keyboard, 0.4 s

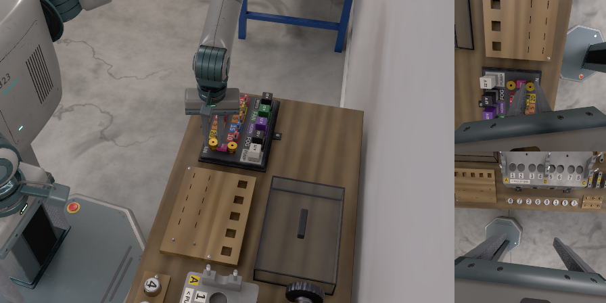R -301 769 415, 0 100 0, -32 0 -95, 128. L -34 1051 906, 0 100 0, -100 0 -1, 22. Camera 1085, 0 77 64, 100 0 0

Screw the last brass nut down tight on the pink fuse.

L> z15
